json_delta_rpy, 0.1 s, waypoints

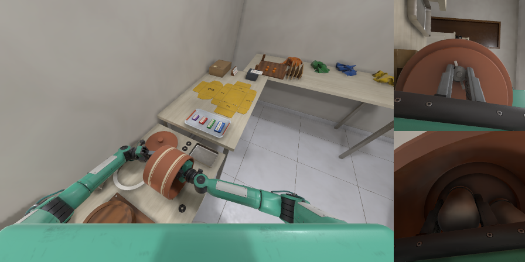R 492 139 124, 64 76 -10, -45 26 -85, 49. L 529 206 126, -8 -100 6, -11 7 99, 20. Base. Head 0 48. Camera 133 2 770, 67 0 -75, 0 -100 0

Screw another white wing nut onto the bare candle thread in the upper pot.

{"right": {"position": {"x": -0.2, "y": -0.2, "z": 0.1}, "rotation": {"roll": 0.3, "pitch": 0.0, "yaw": -0.3}, "grip": 0.54}, "left": {"position": {"x": 0.0, "y": -0.2, "z": -0.2}, "rotation": {"roll": 0.1, "pitch": 0.1, "yaw": 0.0}, "grip": 0.28}, "base": {"forward": 0.1, "left": 0.0, "turn_left": 0.0}, "head": {"pan": -0.5, "tilt": -0.1}}
